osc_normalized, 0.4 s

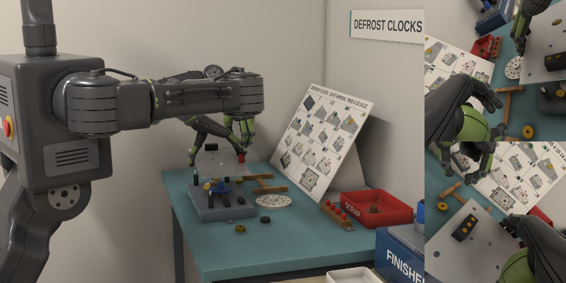R 477 48 118, 4 -2 -100, 94 -33 4, 96, tips 16 -21 118, 22 115 118, 5 112 122, -12 112 119, -28 115 94. L 622 138 125, 1 -8 -100, -16 98 -9, 22, tips 16 -30 123, 23 -67 125, 6 -67 124, -10 -40 65, -21 -39 58. Base. Camera -305 -1091 514, 54 80 -24, 82 -57 -3

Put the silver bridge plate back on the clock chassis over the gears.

[-0.015, -0.007, -0.005, -0.021, -0.011, -0.008, -1.00, 0.000, 0.000, 0.000, 0.000, 0.000, 0.000, 0.000, 0.000, 0.000, 0.000, 0.000, 0.000, 0.000, 0.000, 0.000, -0.017, 0.006, -0.422, 0.106, 0.009, -0.002, 0.38, -0.004, 0.024, -0.002, 0.000, -0.005, 0.003, 0.000, 0.004, 0.000, 0.000, 0.001, -0.002, -0.002, 0.002, 0.001, 0.000, 0.000, 0.000]
